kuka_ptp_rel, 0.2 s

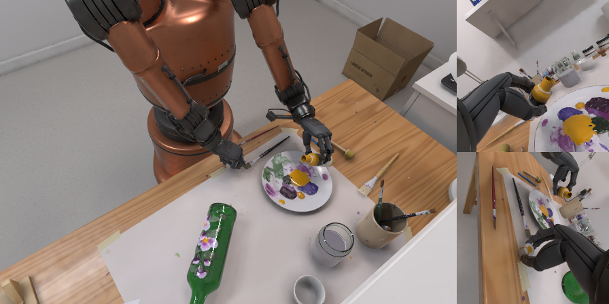R joints 13 70 0 107 -27 -25 -31, 462 -102 774, 0 0 -100, 76 64 0, 18, tips 13 24 104, 20 55 105, 6 54 104, -8 37 47. L joints -26 97 -43 90 8 -72 41, 616 73 836, 62 -30 -73, -77 -7 -63, 28, tips 13 -19 104, 20 -59 105, 6 -60 105, -8 -36 47. Torso joints 205. Camera 841 -376 1490, -47 33 -82, 57 82 0

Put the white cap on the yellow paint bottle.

R: PTP_REL {A1 -0.17, A2 -3.76, A3 0.41, A4 2.63, A5 -0.06, A6 1.18, A7 0.42}
R: GRIP(3.3)
R: SET_index({index_x 0.2, index_y -0.9, index_z -0.4})
R: SET_middle({middle_x -0.2, middle_y 1.3, middle_z 0.6})
L: PTP_REL {A1 2.12, A2 -2.49, A3 1.92, A4 0.46, A5 -4.64, A6 0.29, A7 6.47}
L: GRIP(13.4)
